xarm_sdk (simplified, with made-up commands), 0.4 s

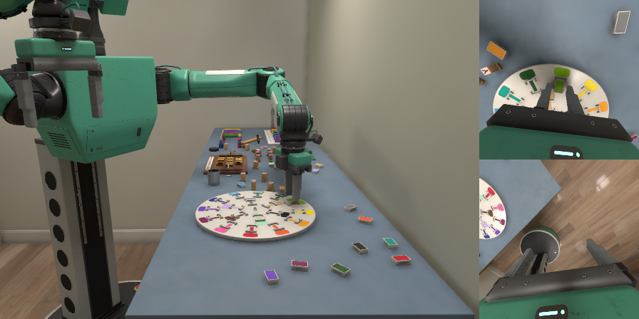R 451 -363 309, 0 0 -100, 0 -100 0, 110. L 645 147 43, 1 0 -100, 83 -56 0, 30. Base. Camera 1021 -722 387, -51 82 -25, 85 53 -1
right.set_servo_cartesian([451.1, -362.9, 309.5, -179.9, 0.1, 0.0])
right.set_gripper_position(850)
left.set_servo_cartesian([645.3, 146.6, 43.0, 179.7, -0.3, 55.9])
left.set_gripper_position(228)
base.move(0.0, 0.0, 0.0)

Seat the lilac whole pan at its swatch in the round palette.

right.set_servo_cartesian([450.9, -362.9, 309.5, -180.0, 0.0, 0.0])
left.set_servo_cartesian([634.7, 207.6, 74.1, 179.8, -0.4, 63.6])
base.move(-0.1, 0.1, 0.0)
